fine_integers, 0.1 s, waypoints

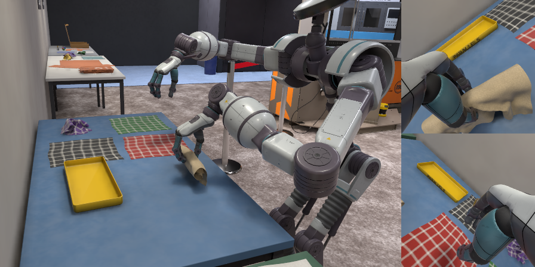R 626 -352 1094, 9 4 -100, 94 34 10, 49, tips 21 23 154, 30 93 155, 6 93 155. L 634 -2 936, 0 -1 -100, -100 2 0, 29, tips 22 -30 154, 30 -79 155, 6 -81 155. Base. Camera 1045 1103 1433, -36 -87 -33, -93 37 4
62586,-35216,109444,17784,25294,1316,4910,2113,2343,15368,2976,9276,15480,567,9310,15452,63350,-220,93645,21980,-22365,188,2912,2153,-3039,15417,2977,-7894,15511,554,-8089,15507,0,0,0

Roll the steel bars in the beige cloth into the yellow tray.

62519,-35204,109460,17776,25213,1306,4872,2125,2315,15369,2973,9281,15477,572,9303,15447,64127,-262,96610,21976,-22356,178,1448,2521,-6765,14212,2904,-5700,14758,676,-6771,15020,42,-30,3
